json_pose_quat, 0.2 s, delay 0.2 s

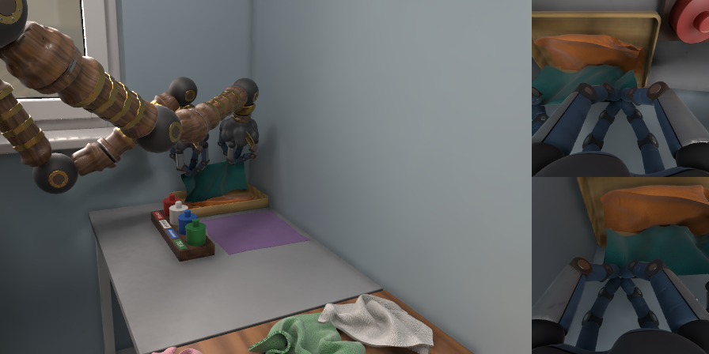R 874 200 932, 22 45 -87, -56 79 26, 8, tips 0 -15 175, 13 -2 174, -1 12 174, -12 0 173. L 708 223 912, 22 25 -94, -81 -48 -32, 6, tips 0 14 175, 13 2 175, -1 -11 174, -12 0 176. Base. Camera -47 -1023 1341, 63 72 -30, 76 -65 3
{"right": {"position": [0.874, 0.200, 0.932], "rotation": [0.172, -0.264, 0.930, 0.191], "gripper": 0.008, "thumb": [0.000, -0.015, 0.175], "index": [0.013, -0.002, 0.174], "middle": [-0.001, 0.012, 0.174], "ring": [-0.012, 0.000, 0.173]}, "left": {"position": [0.708, 0.223, 0.912], "rotation": [0.164, -0.861, 0.480, -0.037], "gripper": 0.006, "thumb": [0.000, 0.014, 0.175], "index": [0.013, 0.002, 0.175], "middle": [-0.001, -0.011, 0.174], "ring": [-0.012, 0.000, 0.176]}, "base": [0.000, 0.000, 0.000]}

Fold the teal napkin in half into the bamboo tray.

{"right": {"position": [0.881, 0.185, 0.927], "rotation": [0.151, -0.266, 0.937, 0.169], "gripper": 0.000, "thumb": [0.000, -0.014, 0.174], "index": [0.008, 0.000, 0.171], "middle": [0.000, 0.008, 0.171], "ring": [-0.008, 0.000, 0.171]}, "left": {"position": [0.713, 0.204, 0.908], "rotation": [0.132, -0.866, 0.481, -0.036], "gripper": 0.000, "thumb": [0.000, 0.011, 0.173], "index": [0.005, 0.000, 0.171], "middle": [0.000, -0.005, 0.171], "ring": [-0.004, 0.000, 0.171]}}
